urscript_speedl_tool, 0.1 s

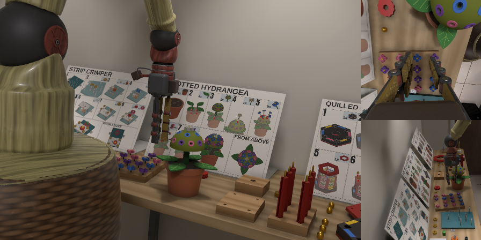R -42 280 1170, 0 100 -1, -30 -1 -95, 33. Base. Camera 412, 2 19 98, 100 -8 0

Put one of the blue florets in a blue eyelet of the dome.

speedl(in_tool([-0.060, -0.029, 0.151, 0.00, 0.00, 0.00]), a=5)
rq_move(192)
set_base([0.000, 0.000, 0.00])
